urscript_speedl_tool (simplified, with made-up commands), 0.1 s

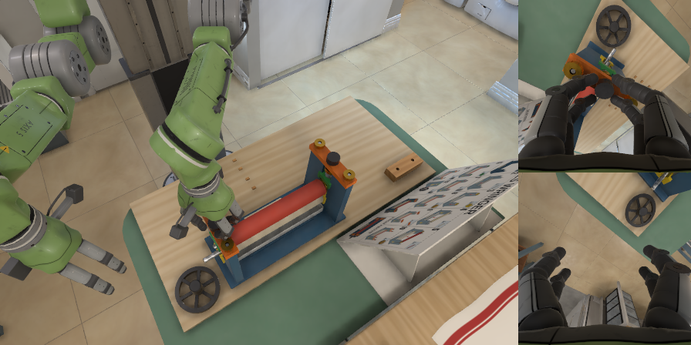R -318 528 162, 0 100 0, 94 0 -34, 112, tips 19 -64 147, 18 64 147, -18 64 147, -18 -64 146. L -103 568 259, 0 100 0, -90 0 44, 18, tips 18 17 146, 18 -17 147, -18 -20 147, -18 17 147. Base. Camera 800, -2 83 55, 100 3 0

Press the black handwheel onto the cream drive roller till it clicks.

right: speedl(in_tool([0.000, 0.000, 0.000, 0.00, 0.00, 0.00]), a=5)
right: rq_move(28)
right: set_thumb([0.000, 0.000, 0.000])
right: set_index([0.000, 0.000, 0.000])
right: set_middle([0.000, 0.000, 0.000])
right: set_ring([0.000, 0.000, 0.000])
left: speedl(in_tool([0.000, 0.000, 0.000, 0.00, 0.00, 0.00]), a=5)
left: rq_move(216)
left: set_thumb([0.000, 0.000, 0.000])
left: set_index([0.000, 0.000, 0.000])
left: set_middle([0.000, 0.012, -0.008])
left: set_ring([0.000, 0.000, 0.000])
set_base([0.000, 0.000, 0.00])
